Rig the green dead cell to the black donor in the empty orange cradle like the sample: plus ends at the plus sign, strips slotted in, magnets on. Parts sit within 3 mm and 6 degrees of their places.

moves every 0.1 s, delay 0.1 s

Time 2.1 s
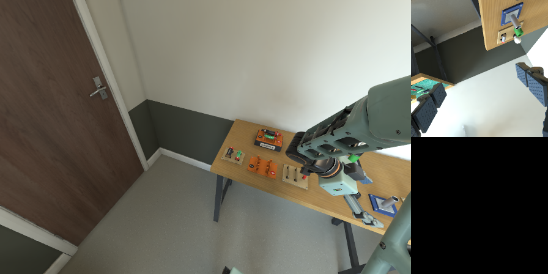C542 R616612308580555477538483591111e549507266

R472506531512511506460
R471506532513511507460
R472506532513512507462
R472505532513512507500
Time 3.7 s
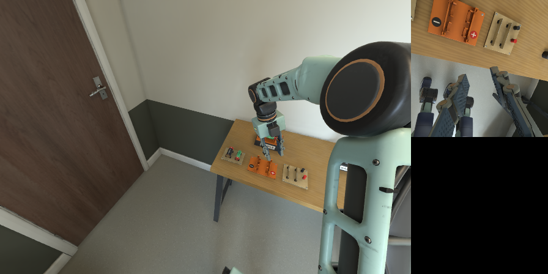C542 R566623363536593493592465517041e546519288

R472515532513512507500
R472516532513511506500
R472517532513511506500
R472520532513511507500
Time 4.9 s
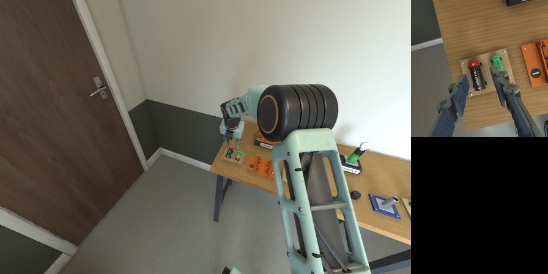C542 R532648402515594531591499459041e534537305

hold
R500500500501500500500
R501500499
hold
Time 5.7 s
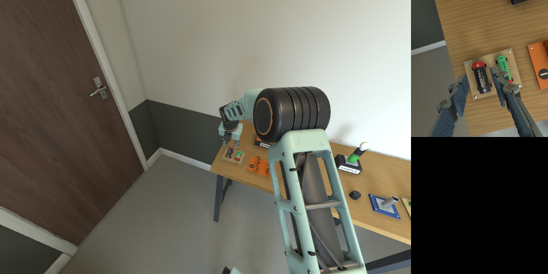C542 R531652403515593533591500458041e533538306

R500530500
R500525499
R499517500
R499508500
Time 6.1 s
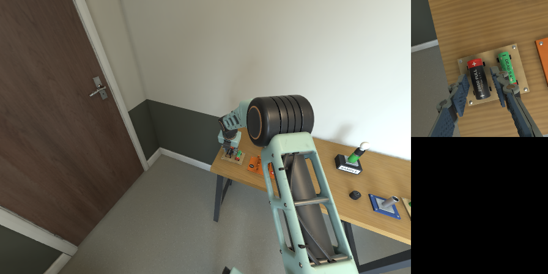C542 R531663403515593533592500460041e531544310

hold
hold
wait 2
R501500500500500500480
hold
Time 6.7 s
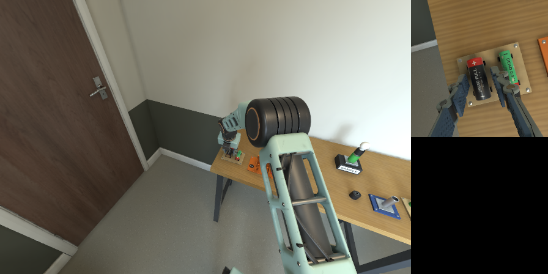C542 R531664403515593533592500460041e531545311

R500500500
hold
hold
hold
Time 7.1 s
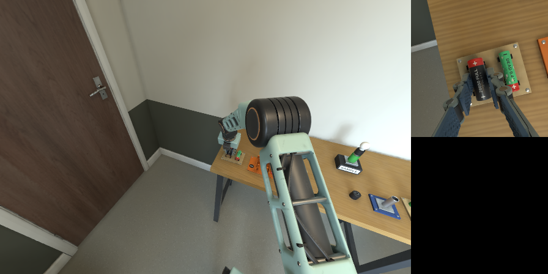C542 R531664403515593533592500460026e531545311

R500500500500500500492
hold
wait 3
R500490500
R501478499500501500500
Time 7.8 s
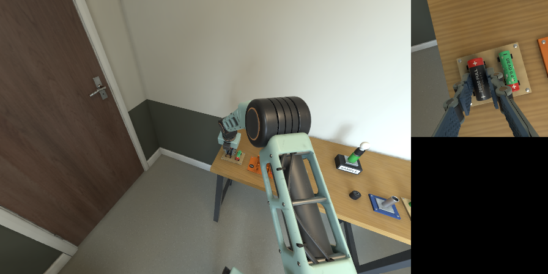C542 R531664403515593533592500460026e531545311

R505469498501505501500
R510468497502511502500
R515477495502516502500
R517487494502518502500
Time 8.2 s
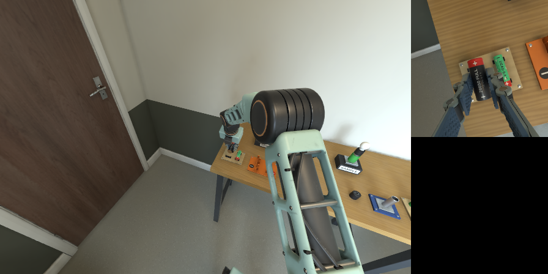C542 R533653402516593533588502452026e531538306

R518496494502519502500
R518499494503519502500
R518501493503519502500
R518502494502518502500
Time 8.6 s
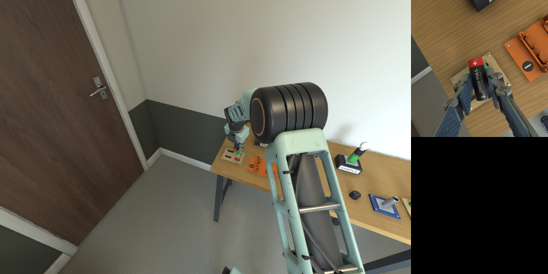C542 R541650399522592531571507430026e529536304

R517503494502518502500
R518502494503519502500
R518502493503519502500
R518503493502519503500
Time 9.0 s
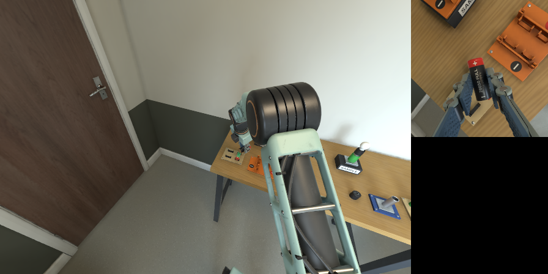C542 R549651397527592528548512413026e528537304

R518503493502519503500e503502502
R518502494503518502500e503502502
R517502494503518502500
R518503493502519502500
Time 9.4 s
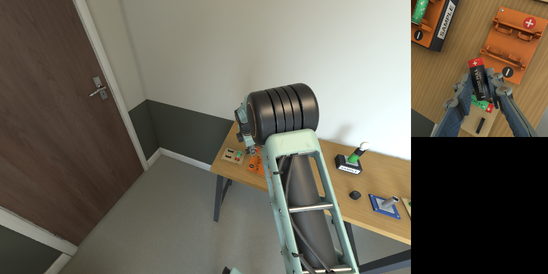C542 R557652394531592523521517404026e528538305

R518502493502519502500
R518502494503519502500
R518502494503518502500
R517503494502518502500
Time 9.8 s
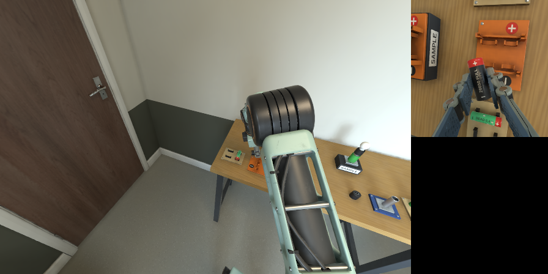C542 R565653391533593517492521403026e529540307

R516502494502518502500
R515502494502516502500
R512501495502512502500
R508501497501508501500
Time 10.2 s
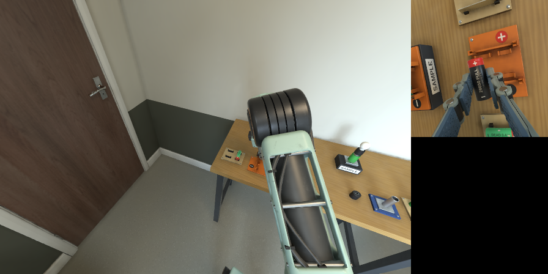C542 R572654388534593511466523409026e530542308

R504500499501504500500
hold
R500499500500500500500
hold
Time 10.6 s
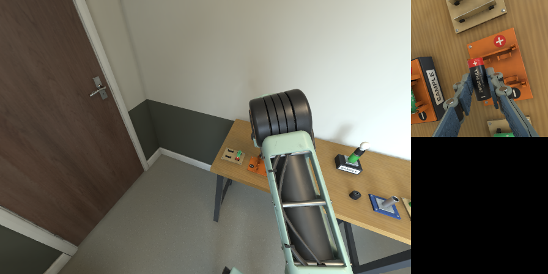C542 R574655388534594510459524412026e531542309

hold
R500507499
R500513499500500501500
R500516500
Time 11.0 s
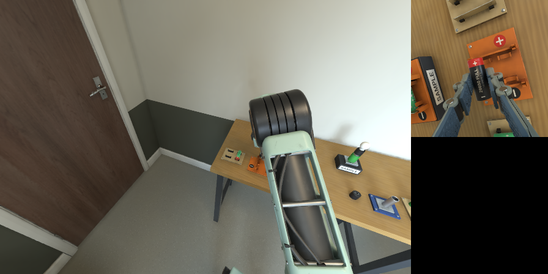C542 R574655388534594510459524412026e531543309

R500515500
R500512500
R500507500
R501504499
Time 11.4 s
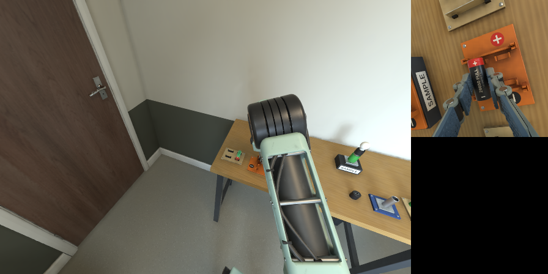C542 R574662388533594510458524412026e531546311

R502501499
R502501499500500498500
R500501500499500496500
R499502500497500494500
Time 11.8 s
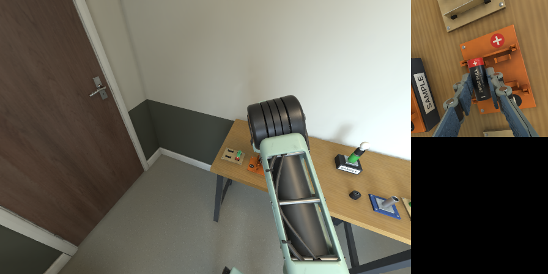C542 R575663387534594510459524412026e530547312

R499502501497500494500
R499504501
R499506500500499499500
R499506500
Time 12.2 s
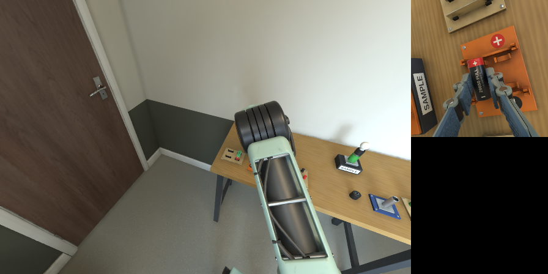C542 R575664387541591506460524411026e526551313

R499506500500500500500
R499506500
hold
R499503500
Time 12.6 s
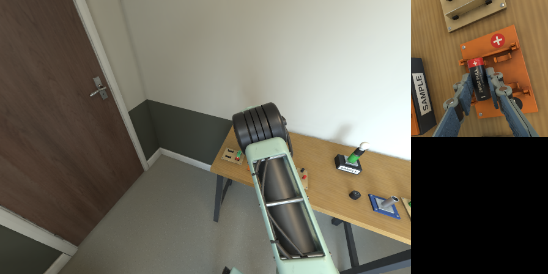C542 R575665388542591507461525411026e525552314

R499501500
hold
hold
R499501500500500501510
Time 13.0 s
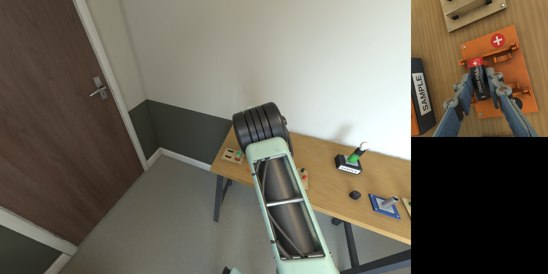C542 R574665388541591507461524411026e525552313

R499501500500500501507
hold
hold
hold
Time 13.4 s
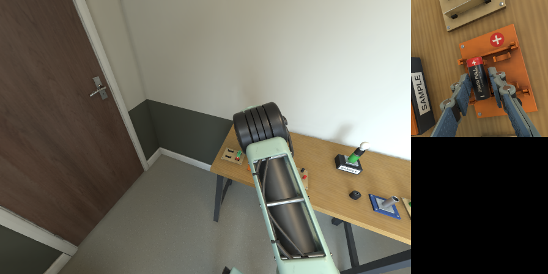C542 R574665388541591507461524411033e526552313

hold
R499490497
R498479495500499500500
R494472495499494499500
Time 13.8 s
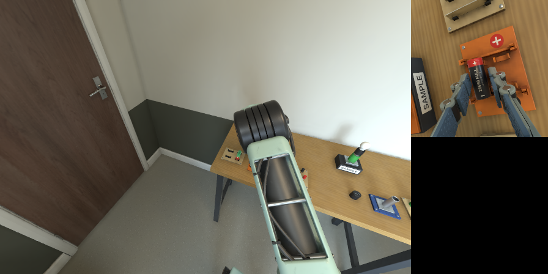C542 R574663387541591507461524411033e525550313

R489472497498489499500
R487478500497485499500
R487488502497482499500
R486495505497481499500
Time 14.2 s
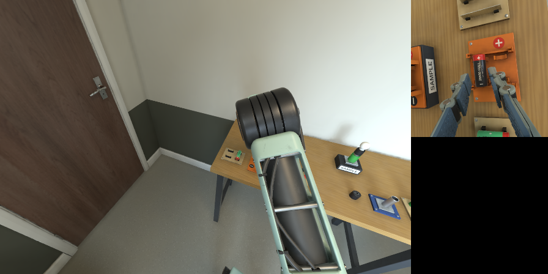C542 R570652386540591512478522405033e524541307

R487497505497481498500
R487499505496481499500
R488500506497482499500
R488501506497482499500
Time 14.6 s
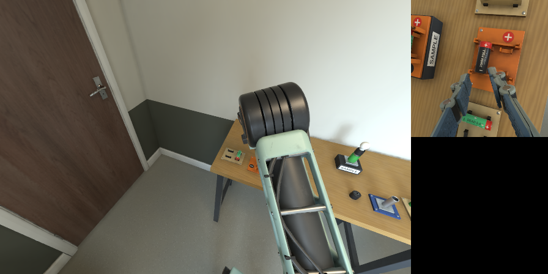C542 R564651388537591519507517402033e525537304

R488502505497481499500
R488502506497481499500
R488502506497482499500
R487501506497482499500
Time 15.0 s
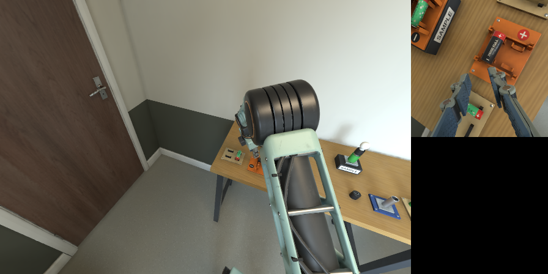C542 R558652391533591525535512407033e526536303

R488501505497481499500
R488502506498481499500
R487503506498482499500
R487502506497482499500
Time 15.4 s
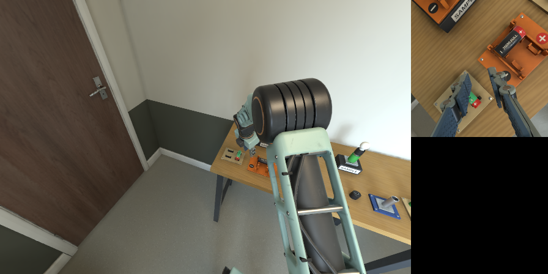C542 R553653393527592530560508420033e530534303

R488501505497481499500
R488502505497481499500
R488502505497482499500
R488502506497483499500
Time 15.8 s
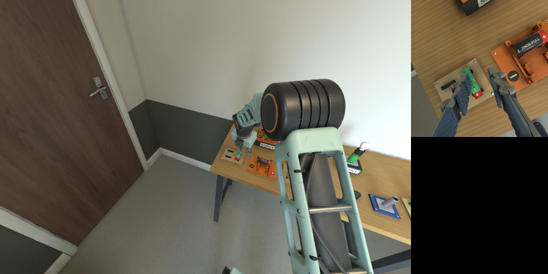C542 R547653396520593532580503440033e534534304

R490501505497484500500
R492501504498488500500
R495501502499492500500
R496501501500496500500
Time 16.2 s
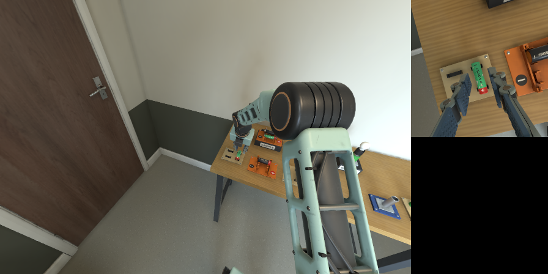C542 R543654397514594532591501458033e539535305

hold
R500500500500500500500
hold
R500501500
R499508499499500500500
R499515500
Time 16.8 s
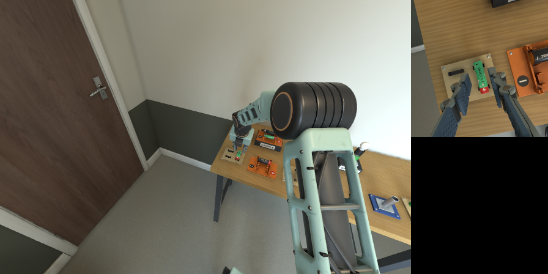C542 R543654398514593533592501460033e539535305

R500520500499500500500
R500521500
R500518500
R500513500
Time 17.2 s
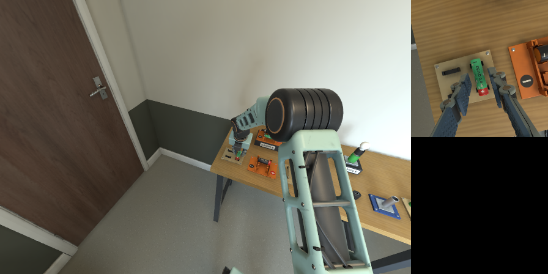C542 R542662398514594531592500460033e539540308

hold
R500501500
hold
hold
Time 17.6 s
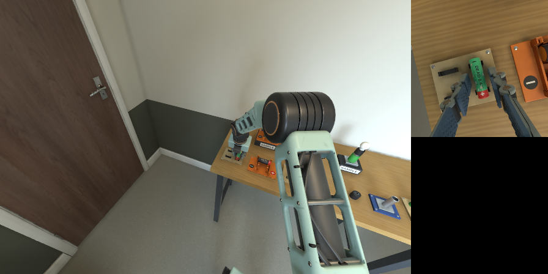C542 R542665398514594531592500460033e538542309

R500500500500500500480
hold
hold
hold
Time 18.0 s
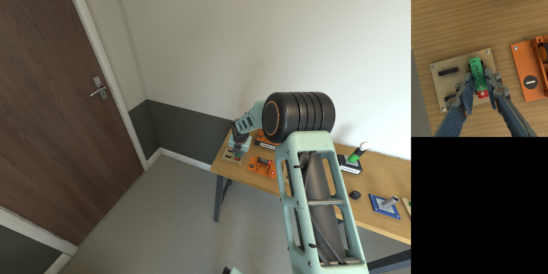C542 R542665397514594531592500460018e538542309

hold
hold
R500490500500500500493
R501479500500499500504
R504470498500494499500
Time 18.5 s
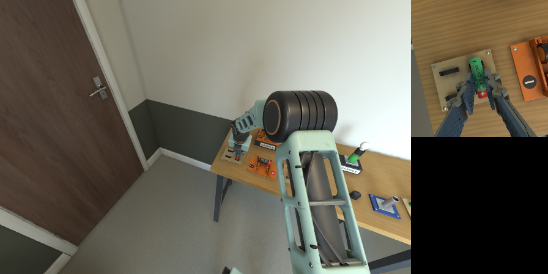C542 R542662397514594531592500460018e538541308

R508470494499489498500
R510477492499485497500
R512487492500482497500
R512496492500481497500
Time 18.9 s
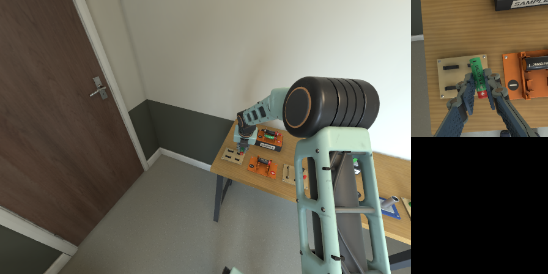C542 R546651395511594533597496478018e544533303

R512499491500481497500e525494492
R512500491500482496500e525496493
R513501491500482497500e524497493
R513502492500481497500e524499493
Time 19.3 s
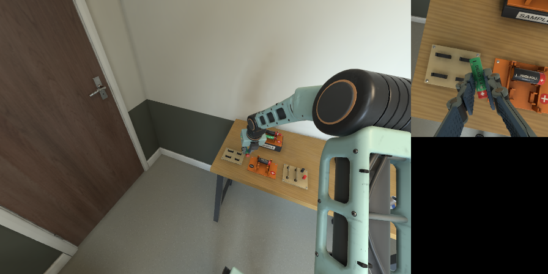C542 R551651391506593536599491506018e554530299

R512503491499481497500
R512503491499482497500
R512503491500481497500
R513503491500481497500
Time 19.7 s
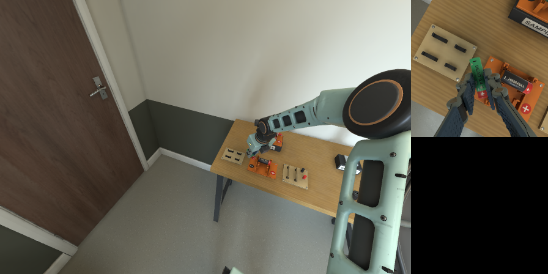C542 R557652387500593536593486534018e564530296

R513503491500481497500
R512503491500481497500
R512503491500481497500
R512502491500482497500
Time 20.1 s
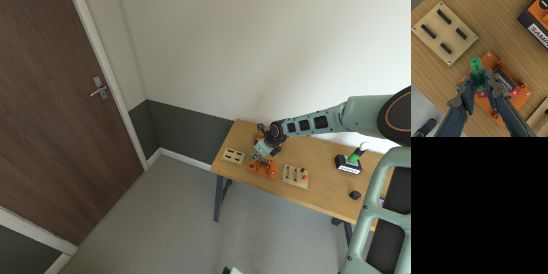C542 R562653384494593536579482559018e576531292

R512503491500482497500
R512503491500481496500
R512503491500481496500
R512503491500482497500
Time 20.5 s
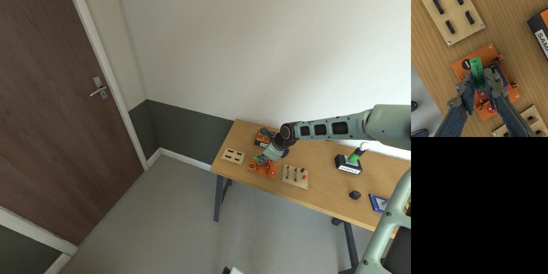C542 R568654380490594534558478579018e586534288

R511502492500484498500
R508502494500488498500
R505501497500492498500
R502500498500496499500
